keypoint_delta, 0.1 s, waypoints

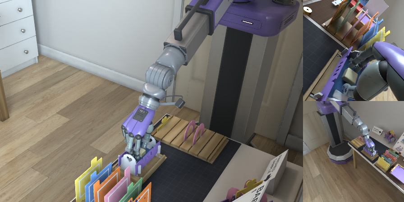R 2 719 840, -1 100 0, -54 -1 -84, 34, tips 14 22 122, 24 72 123, 6 72 123, -8 29 70, -18 31 62. Camera 1494, 3 54 84, 100 -5 0

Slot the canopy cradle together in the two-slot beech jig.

R501501500502499503497499496t500497500i500501500m500501500r500501503l500500504
